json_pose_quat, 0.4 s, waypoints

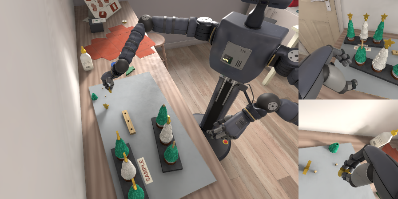R 576 -507 107, 0 0 -100, 28 -96 0, 3, tips 15 35 124, 23 53 126, 5 53 125, -9 41 58, -21 40 53. L 502 123 240, 7 -53 -85, -100 -8 -3, 43, tips 15 -18 124, 24 -75 125, 6 -76 125, -9 -40 66, -22 -39 59. Base. Camera 986 184 883, -49 -43 -75, -67 74 1
{"right": {"position": [0.576, -0.507, 0.107], "rotation": [0.001, 0.990, 0.144, 0.001], "gripper": 0.003, "thumb": [0.015, 0.035, 0.124], "index": [0.023, 0.053, 0.126], "middle": [0.005, 0.053, 0.125], "ring": [-0.009, 0.041, 0.058], "little": [-0.021, 0.040, 0.053]}, "left": {"position": [0.502, 0.123, 0.240], "rotation": [0.178, 0.704, -0.654, 0.213], "gripper": 0.043, "thumb": [0.015, -0.018, 0.124], "index": [0.024, -0.075, 0.125], "middle": [0.006, -0.076, 0.125], "ring": [-0.009, -0.040, 0.066], "little": [-0.022, -0.039, 0.059]}, "base": [0.000, 0.000, 0.000]}

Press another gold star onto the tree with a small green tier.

{"right": {"position": [0.559, -0.416, 0.146], "rotation": [-0.003, 0.976, 0.216, 0.000], "gripper": 0.000, "thumb": [0.017, 0.053, 0.118], "index": [0.021, 0.043, 0.122], "middle": [0.005, 0.044, 0.121], "ring": [-0.010, 0.041, 0.057], "little": [-0.021, 0.041, 0.051]}, "left": {"position": [0.502, 0.123, 0.239], "index": [0.023, -0.076, 0.125], "little": [-0.021, -0.039, 0.058]}}
